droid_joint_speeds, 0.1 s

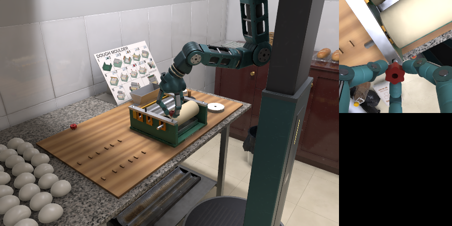R joints -55 -21 123 -19 -66 -150, 244 176 167, 0 0 -100, -89 -45 0, 24, tips 0 -21 152, 17 10 152, -18 10 152. Torso joints 825. Base. Camera -318 969 644, 53 -72 -44, -81 -58 -1

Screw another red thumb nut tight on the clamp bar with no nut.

[0.00, 0.01, -0.05, -0.01, 0.04, 0.02, 0.94, 0.000, 0.000, 0.000, 0.000, 0.000, 0.000, 0.000, 0.000, 0.000, 0.000, 0.000, 0.000, 0.00]
